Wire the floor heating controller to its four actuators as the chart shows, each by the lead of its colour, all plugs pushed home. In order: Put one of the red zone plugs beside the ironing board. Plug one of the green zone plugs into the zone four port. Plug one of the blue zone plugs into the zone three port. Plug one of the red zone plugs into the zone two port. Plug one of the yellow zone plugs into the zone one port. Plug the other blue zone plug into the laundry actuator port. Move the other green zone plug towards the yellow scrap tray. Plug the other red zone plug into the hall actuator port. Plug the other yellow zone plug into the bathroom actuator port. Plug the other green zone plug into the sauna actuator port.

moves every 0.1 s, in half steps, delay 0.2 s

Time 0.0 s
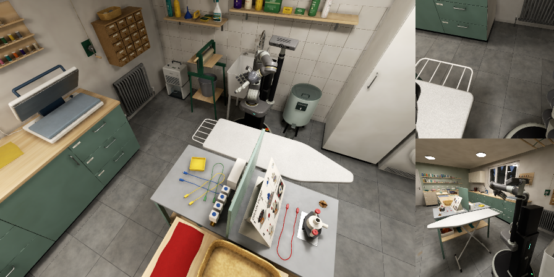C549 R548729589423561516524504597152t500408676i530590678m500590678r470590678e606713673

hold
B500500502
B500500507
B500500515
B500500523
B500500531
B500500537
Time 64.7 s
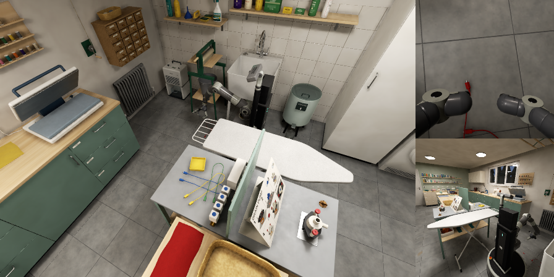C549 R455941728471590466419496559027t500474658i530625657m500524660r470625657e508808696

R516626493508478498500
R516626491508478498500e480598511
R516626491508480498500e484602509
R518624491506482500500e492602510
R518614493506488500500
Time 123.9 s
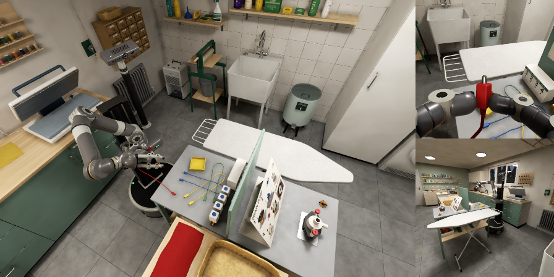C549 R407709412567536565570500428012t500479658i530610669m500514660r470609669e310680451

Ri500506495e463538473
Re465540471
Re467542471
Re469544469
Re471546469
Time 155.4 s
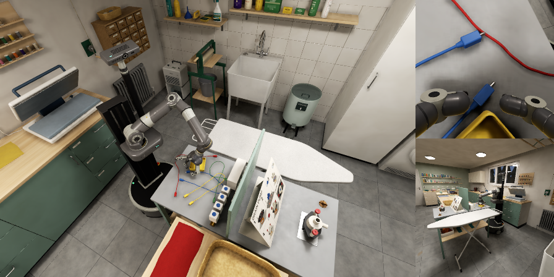C549 R447809439452584474437488577032t500471658i530625657m500527660r470624657e424721534

R498512500
R498506502t500499501
hold
hold
Rt500503501m500495500
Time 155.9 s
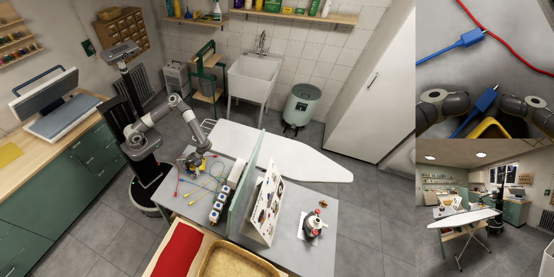C549 R446812438453584473437489577031t500472657i530625657m500527660r470624657e425723534

Rt500504501
hold
Rt500503501m500495500
Rt500502501m500495500
Rt500502501m500501500
Rt500503501m500502500
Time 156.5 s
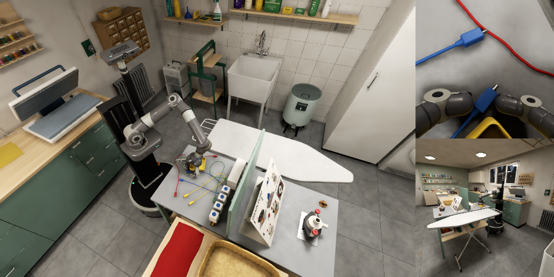C549 R446812438453584473437489577023t500475657i530625657m500522660r470624657e425723534

Rt500503501
Rt500503501
Rt500503501
Rt500503501
Rt500503501
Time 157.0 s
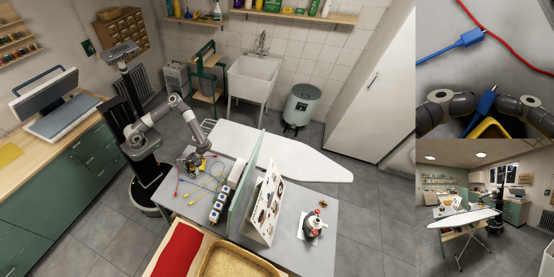C549 R446812438453584473437489577020t500479657i530625657m500522660r470624657e425723534

Rt500499500i500499501m500497499r500500501
Rt500500499i500496504m500494497r500495505
Rt500501499i500493506m500492497r500493506
R500502502i500491507m500494498r500491508
R500500502t500502499i500490508r500490508
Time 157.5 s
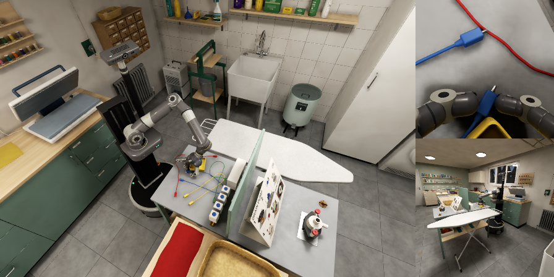C549 R446812439453584473437489577016t500481657i530624658m500521659r470624658e425723534

Rt500503499i500493505r500490507
R500500498i500497502
R502498498t500503499i500498501m500497499r500491506
R502496498t500503499i500497502m500496499
R500490500i500496502r500492505
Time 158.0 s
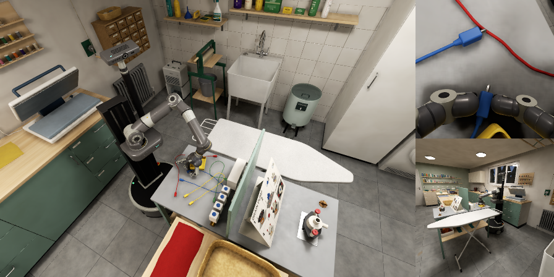C549 R446812439452584474437488577012t500482656i530609669m500517658r470616664e425722534

R500480500t500503499i500496502r500492505
R500468500m500497499r500492505
R500460500t500502500i500497502m500499500r500492505
R498456500t500501500i500499500r500495503
R500462500i500501499m500499500r500501499
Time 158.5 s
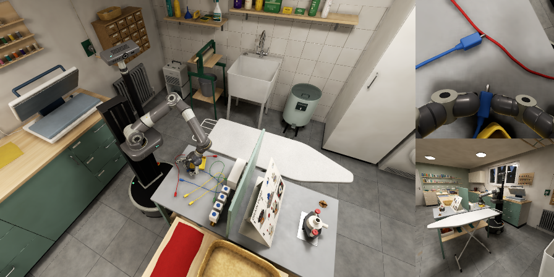C549 R446809439452584474437488577011t500482657i530604672m500517659r470607670e424720534

R500480500i500504497r500505497
Ri500505497r500506496
hold
Ri500503498r500503498
hold
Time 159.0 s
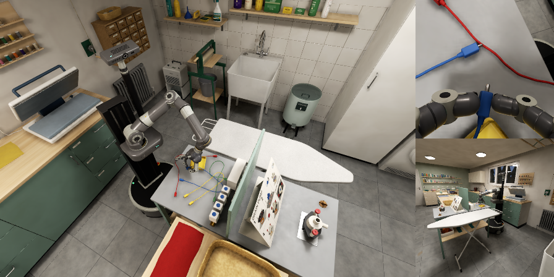C549 R446800439453584473437489577012t500483657i530606671m500517660r470606671e422716534

R500504500i500502499
R500518500
R500532498
R500538500
R498536500
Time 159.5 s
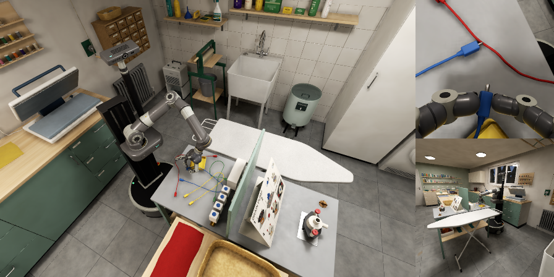C549 R446803439452584473437488577012t500483657i530610669m500517660r470609669e423717534

R498534500t500502500
R500530500t500501500m500498499
R502518500t500501500i500499500m500498500r500499500
Rt500501500i500497501m500498502r500497502
R502514500t500502499i500495503m500498502r500494503
